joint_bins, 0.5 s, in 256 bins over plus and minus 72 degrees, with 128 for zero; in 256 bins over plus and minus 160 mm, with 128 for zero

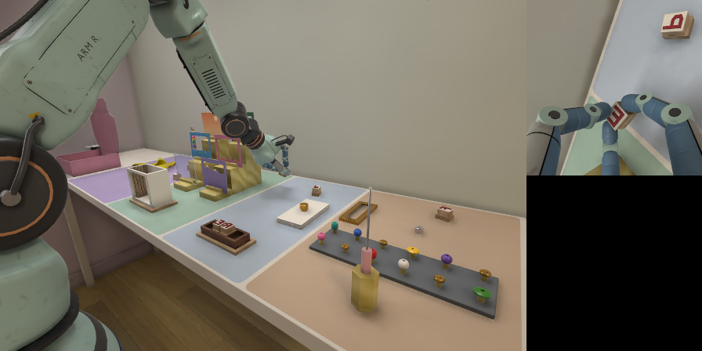R joints -13 25 108 -124 17 -39, 620 89 73, 73 -6 -68, -67 16 -72, 18, tips 0 -12 143, 19 6 146, -18 4 145. Torso joints 156. Base. Camera -43 -415 301, 71 64 -29, 65 -76 -6

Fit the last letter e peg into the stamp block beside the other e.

129 110 129 223 129 99 5 128 128 128 128 128 128 128 128 128 128 128 128 128
